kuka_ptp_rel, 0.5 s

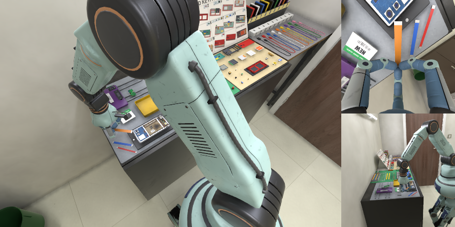R joints -21 29 107 -3 39 -85, 443 174 43, 0 1 -100, -30 95 1, 5, tips 0 -12 132, 10 5 132, -7 4 132. Torso joints 304. Camera 29 169 643, 47 -33 -82, -57 -82 0

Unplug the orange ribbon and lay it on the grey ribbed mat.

PTP_REL {A1 -1.12, A2 4.83, A3 -2.94, A4 -0.46, A5 -1.63, A6 7.46}
GRIP(0.0)
